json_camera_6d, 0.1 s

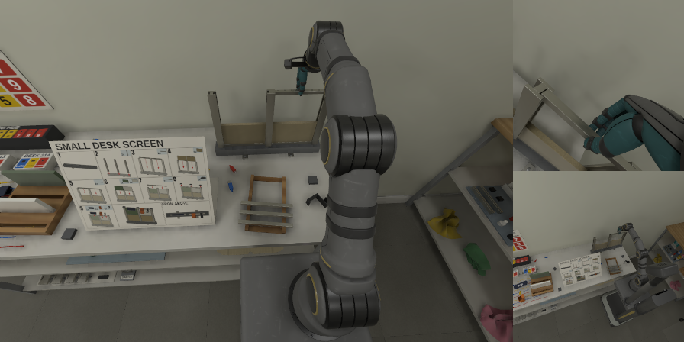R 142 -261 703, -1 64 77, 2 -77 64, 8, tips 12 28 105, 18 48 106, 3 49 105. Base. Camera 694, 0 -59 -81
{"arm": {"position": [0.142, -0.261, 0.703], "rotation": [-1.000, -0.022, 0.001, 0.018, -0.767, 0.641], "gripper": 0.008, "thumb": [0.012, 0.028, 0.105], "index": [0.018, 0.048, 0.106], "middle": [0.003, 0.049, 0.105]}, "base": [0.000, 0.000, 0.000]}

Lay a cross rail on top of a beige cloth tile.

{"arm": {"position": [0.143, -0.257, 0.709], "rotation": [-1.000, -0.022, 0.001, 0.017, -0.767, 0.641], "gripper": 0.000, "thumb": [0.013, 0.038, 0.102], "index": [0.018, 0.040, 0.104], "middle": [0.003, 0.047, 0.104]}, "base": [0.000, 0.000, 0.000]}
